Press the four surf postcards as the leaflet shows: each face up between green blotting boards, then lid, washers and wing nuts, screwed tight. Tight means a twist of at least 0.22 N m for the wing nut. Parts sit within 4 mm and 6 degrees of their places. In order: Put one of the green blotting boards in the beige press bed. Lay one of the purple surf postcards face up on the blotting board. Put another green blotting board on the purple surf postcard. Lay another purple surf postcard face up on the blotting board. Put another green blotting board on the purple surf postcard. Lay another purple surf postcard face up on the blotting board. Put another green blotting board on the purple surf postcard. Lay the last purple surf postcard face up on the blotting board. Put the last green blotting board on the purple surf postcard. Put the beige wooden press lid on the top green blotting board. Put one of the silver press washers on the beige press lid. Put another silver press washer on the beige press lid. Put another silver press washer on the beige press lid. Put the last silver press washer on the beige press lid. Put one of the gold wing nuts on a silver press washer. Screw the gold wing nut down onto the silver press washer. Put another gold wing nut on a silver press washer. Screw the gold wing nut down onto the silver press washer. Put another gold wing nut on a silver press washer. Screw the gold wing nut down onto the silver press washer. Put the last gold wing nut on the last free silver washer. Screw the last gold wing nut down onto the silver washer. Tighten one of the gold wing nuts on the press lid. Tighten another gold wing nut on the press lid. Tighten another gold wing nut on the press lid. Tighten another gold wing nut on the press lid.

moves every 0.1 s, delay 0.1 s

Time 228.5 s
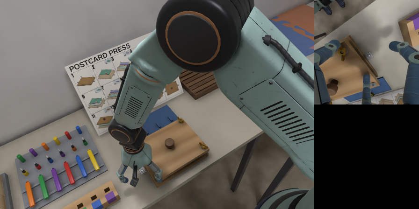C548 R472676340500600500413500549105t500434646i550529647m450529646e512538322

R499499501t500508501i495497500m505497500
R505498502t500506501i489494500m511494500
R512495503m511494500
R512488502i489494500m511494500
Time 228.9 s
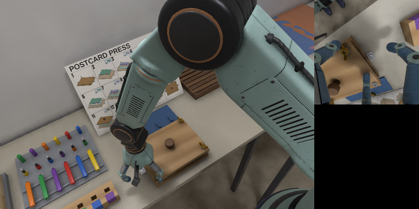C548 R475675340500600500413500550089t500439647i542524647m458524647e513537322

R507482502500501500500t500501500i490494500m510494500
R500487516500504500500i490494500m510494500
R494495534500508500500i489494500m510494500
R491500548500509499500i489494500m510494500
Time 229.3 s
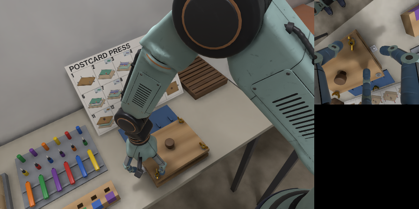C548 R475670348500600500417500555070t500440647i530517647m470517647e517534325

R489500553500509499500i489494500m510494500
R489499555500510500500t500514499i491495496m509495496
R489499556500510501500t500508500i496498500m503498500
R490500555501509500500t500513500m501499501
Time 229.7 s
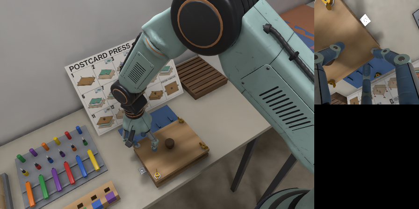C548 R471670371500600499425501567048t500449646i519511645m480511645e517543335

R489500555501509500500t500512500m500500502
R490500550501510500500t500512500
R491503545501510500500t500512500
R494512533501509501500t500512500
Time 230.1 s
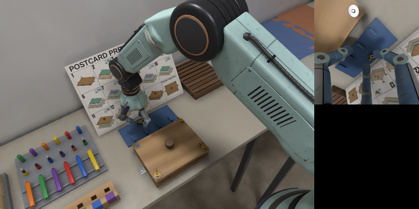C548 R467670391501600499435501576041t500461647i520512647m480511647e517552343

R496521520501509501500t500512500
R498522508501509500500t500505498i493496497m507496497
R499517502501509500500t500517493i477487487m522487487
R500509500t500504499i496498498m503498498
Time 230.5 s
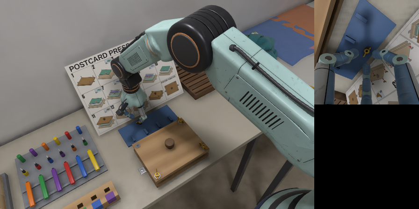C548 R466678399501600500446501584027t500473646i516510645m484509645e515563349

Rt500511497i490494495m510495495
Rt500496504i513508507m487508507
Rt500496503i511506505
R499501500500501500500
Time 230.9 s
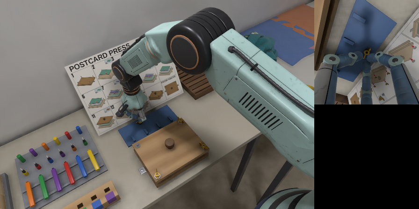C548 R466679399500600500448500585015t500481645i512507644m488507644e515564349

R500504500
R501508501500501500500
R501512502500501500500
R500515503500501500500
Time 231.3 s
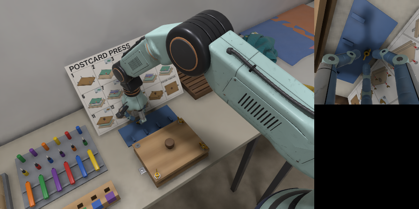C548 R466682399500600500449500586029t500477647i519511646m480511647e514565350

R500514502500501500500
R501511501
R500508500
R500507500
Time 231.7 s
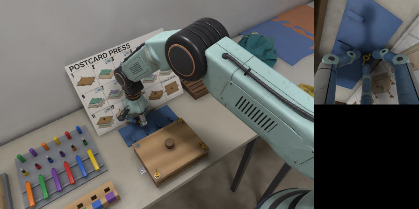C548 R466687400500600500450500587029t500477647i519511646m480511647e514570351

R500504500
Rm500501500
Ri501501500
hold
Rt500505500i497498500m504498500
R500502500
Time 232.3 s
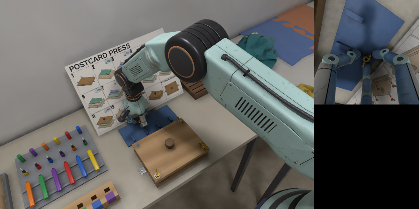C548 R466688400500600500450500587029t500477646i519511646m480511646e513571351

Rt500505500
Rt500505500i496498500m504498500
Rm504498500
Rt500504500i496498500
